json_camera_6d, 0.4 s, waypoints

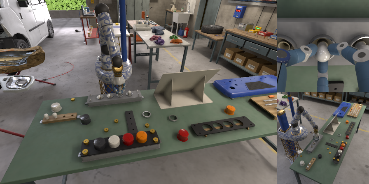R -140 6 1107, 0 82 57, 95 18 -25, 19, tips 0 -18 146, 15 8 146, -15 8 146. Base. Camera 700, 1 -82 -57
{"arm": {"position": [-0.140, 0.006, 1.107], "rotation": [0.307, -0.547, 0.779, 0.952, 0.175, -0.252], "gripper": 0.019, "thumb": [0.000, -0.018, 0.146], "index": [0.015, 0.008, 0.146], "middle": [-0.015, 0.008, 0.146]}, "base": [0.000, 0.000, 0.000]}

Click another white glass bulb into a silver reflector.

{"arm": {"position": [-0.140, 0.005, 1.106], "rotation": [0.308, -0.546, 0.779, 0.951, 0.175, -0.253], "gripper": 0.024, "thumb": [0.000, -0.021, 0.145], "index": [0.018, 0.010, 0.146], "middle": [-0.017, 0.010, 0.145]}, "base": [0.000, 0.000, 0.000]}
